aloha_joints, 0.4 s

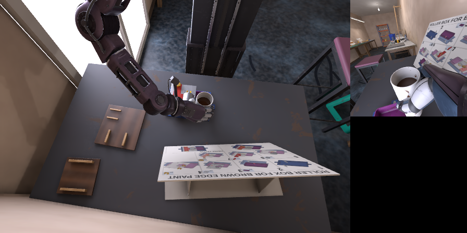R joints 26 43 -76 90 116 -44 -39, 252 -37 121, -66 38 -65, 50 87 0, 47, tips 13 10 104, 18 68 105, 3 70 105, -11 69 102, -23 65 92. Torso joints 903. Base. Camera 574 -94 694, -41 -7 -91, -13 99 -1
[0.454, 0.757, -1.328, 1.566, 2.017, -0.762, -0.681, 0.58, 0.013, 0.010, 0.104, 0.018, 0.068, 0.105, 0.003, 0.070, 0.105, -0.011, 0.069, 0.102, -0.023, 0.065, 0.092, 0.903, 0.000, 0.000, 0.000]

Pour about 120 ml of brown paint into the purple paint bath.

[0.411, 0.820, -1.343, 1.701, 1.904, -0.575, -0.772, 0.39, 0.013, 0.022, 0.103, 0.018, 0.062, 0.105, 0.004, 0.064, 0.104, -0.010, 0.066, 0.102, -0.023, 0.065, 0.092, 0.902, 0.000, 0.000, 0.000]
